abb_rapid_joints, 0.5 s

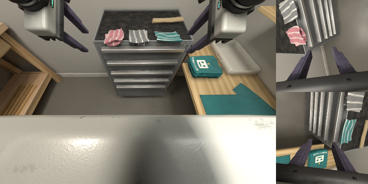R joints 111 53 -86 124 84 -92 -16, 466 -201 1135, 50 -2 -87, 87 -4 50, 59. L joints 128 54 -106 123 89 -78 -23, 474 206 1136, 50 -2 -87, -86 4 -50, 61. Torso joints 402. Base. Head 0 62. Camera 134 0 1352, 47 0 -88, 0 -100 0
T_ROB_R: MoveAbsJ [111.1,52.5,-85.9,124.5,83.6,-91.6,-15.9], vmax, fine, tool0;
T_ROB_R: g_MoveTo 59.1;
T_ROB_L: MoveAbsJ [128.1,53.7,-105.9,123.3,89.3,-78.4,-23.3], vmax, fine, tool0;
T_ROB_L: g_MoveTo 60.7;
Set_torso [402.2];
Set_base [0.0,0.0,0.0];
Set_head [0.0,62.0];

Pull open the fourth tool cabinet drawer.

T_ROB_R: MoveAbsJ [111.4,52.4,-85.8,124.2,83.9,-91.8,-16.1], vmax, fine, tool0;
T_ROB_L: MoveAbsJ [128.3,53.6,-105.7,123.0,89.6,-78.6,-23.5], vmax, fine, tool0;
Set_torso [390.3];
Set_base [-0.4,0.1,0.0];
